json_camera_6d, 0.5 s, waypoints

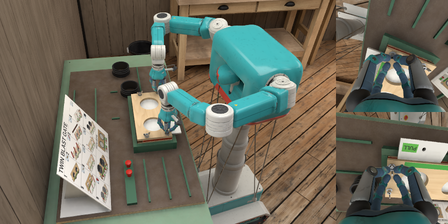R -53 -125 1666, -2 75 66, -49 57 -66, 14, tips 0 -14 123, 14 0 123, 0 13 123, -13 0 123. L -1 75 1445, -1 75 67, -22 65 -73, 14, tips 0 13 123, 13 0 123, 0 -14 123, -13 0 123. Base. Camera 1135, 2 -75 -67
{"right": {"position": [-0.053, -0.125, 1.666], "rotation": [0.871, 0.340, -0.355, -0.491, 0.565, -0.663], "gripper": 0.014, "thumb": [0.000, -0.014, 0.123], "index": [0.014, 0.000, 0.123], "middle": [0.000, 0.013, 0.123], "ring": [-0.013, 0.000, 0.123]}, "left": {"position": [-0.001, 0.075, 1.445], "rotation": [0.975, 0.158, -0.157, -0.222, 0.647, -0.730], "gripper": 0.014, "thumb": [0.000, 0.013, 0.123], "index": [0.013, 0.000, 0.123], "middle": [0.000, -0.014, 0.123], "ring": [-0.013, 0.000, 0.123]}, "base": [0.000, 0.000, 0.000]}

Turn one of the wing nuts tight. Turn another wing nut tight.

{"right": {"position": [-0.053, -0.109, 1.679], "rotation": [0.545, 0.565, -0.619, -0.838, 0.346, -0.422], "gripper": 0.014, "thumb": [0.000, -0.013, 0.123], "index": [0.013, 0.000, 0.123], "middle": [0.000, 0.013, 0.123], "ring": [-0.013, 0.000, 0.123]}, "left": {"position": [-0.001, 0.090, 1.458], "rotation": [0.753, 0.444, -0.485, -0.658, 0.496, -0.567], "gripper": 0.013, "thumb": [0.000, 0.014, 0.123], "index": [0.014, 0.000, 0.123], "middle": [0.000, -0.013, 0.123], "ring": [-0.013, 0.000, 0.123]}, "base": [0.000, 0.000, 0.000]}
